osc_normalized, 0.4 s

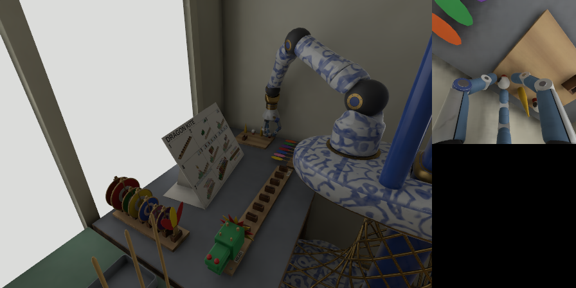R 499 -282 39, 0 0 -100, 96 29 -1, 30, tips 0 -23 147, 20 11 146, -20 11 147. Base. Camera -22 799 592, 58 -67 -46, -77 -63 -4

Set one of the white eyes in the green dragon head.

[-0.002, 0.001, -0.006, 0.000, 0.000, 0.000, 0.70, 0.000, 0.028, -0.001, -0.026, -0.011, -0.001, 0.024, -0.013, 0.000, 0.000, 0.000, 0.000]
